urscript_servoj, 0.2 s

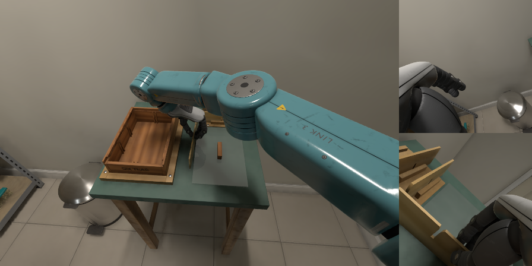R joints 99 -4 -107 35 -98 113 -29, 600 -160 45, -3 -6 -100, -42 -91 7, 1, tips 15 37 124, 21 53 125, 4 53 125. L joints 143 62 -66 95 94 -115 34, 438 360 471, 0 0 -100, -100 0 0, 96, tips 15 12 123, 21 -106 124, 4 -106 125. Torso joints 186. Base. Head -20 46. Camera 198 -28 480, 66 -24 -72, -35 -94 0
servoj([1.7334, -0.0688, -1.8662, 0.6056, -1.7089, 1.9778, -0.5050]) # right
rq_move(252) # right
set_thumb([0.015, 0.037, 0.124]) # right
set_index([0.021, 0.053, 0.125]) # right
set_middle([0.004, 0.053, 0.125]) # right
servoj([2.4966, 1.0796, -1.1595, 1.6619, 1.6351, -2.0105, 0.6008]) # left
rq_move(0) # left
set_thumb([0.015, 0.012, 0.123]) # left
set_index([0.021, -0.106, 0.124]) # left
set_middle([0.004, -0.106, 0.125]) # left
set_torso([0.186])
set_base([0.000, 0.000, 0.0000])
set_head([-0.3553, 0.7967])

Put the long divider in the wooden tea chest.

servoj([1.7335, -0.0684, -1.8662, 0.6067, -1.7086, 1.9781, -0.5041]) # right
rq_move(255) # right
set_thumb([0.016, 0.047, 0.121]) # right
set_index([0.020, 0.047, 0.122]) # right
set_middle([0.004, 0.050, 0.124]) # right
set_base([0.000, 0.000, -0.0005])
set_head([-0.3541, 0.7964])
